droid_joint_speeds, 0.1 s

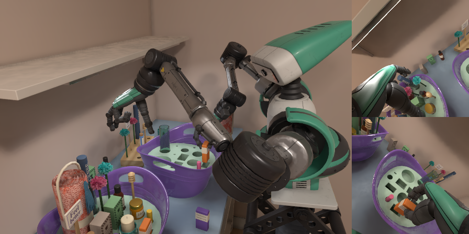R joints 132 27 -103 139 81 -81 112, 320 -3 203, -4 -1 -100, 100 0 -4, 16, tips 15 33 124, 24 64 125, 6 63 125, -10 43 56, -22 42 51. L joints 139 69 -100 110 90 -85 41, 480 277 379, 0 0 -100, -100 0 0, 96, tips 15 12 123, 24 -105 124, 6 -106 125, -10 -40 66, -22 -39 60. Torso joints 250. Base. Camera 135 889 684, 30 -88 -37, -95 -32 -2

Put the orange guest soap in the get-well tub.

[0.03, -0.07, -0.04, -0.05, 0.01, 0.04, 0.01, 0.99, 0.000, 0.000, 0.000, 0.000, 0.000, 0.000, 0.000, 0.000, 0.000, 0.000, 0.000, 0.000, 0.000, 0.000, 0.000, 0.00, 0.01, 0.00, -0.01, 0.00, 0.01, -0.01, 0.00, 0.000, 0.000, 0.000, 0.000, 0.000, 0.000, 0.000, 0.000, 0.000, 0.000, 0.000, 0.000, 0.000, 0.000, 0.000, 0.000, 0.000, 0.000, 0.00]
